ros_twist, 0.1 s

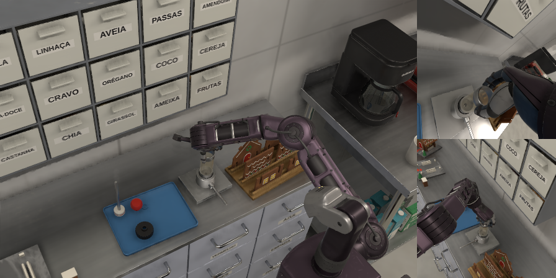R 598 -66 157, 0 0 -100, 55 -83 0, 43, tips 11 10 104, 20 66 105, 4 65 106, -9 34 48, -19 34 44. Base. Camera -207 556 1322, 54 -42 -73, -56 -83 6

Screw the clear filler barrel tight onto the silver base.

twist: {linear: {x: -0.002, y: 0.002, z: 0.004}, angular: {x: 0.00, y: -0.02, z: 1.74}}
gripper: {position: 0.054}
thumb: {thumb_x: 0.003, thumb_y: 0.013, thumb_z: 0.000}
index: {index_x: 0.000, index_y: 0.000, index_z: 0.000}
middle: {middle_x: 0.000, middle_y: 0.000, middle_z: 0.000}
ring: {ring_x: 0.000, ring_y: 0.000, ring_z: 0.000}
little: {little_x: 0.005, little_y: -0.006, little_z: 0.011}
cmd_vel: {linear: {x: 0.000, y: 0.000}, angular: {z: 0.00}}
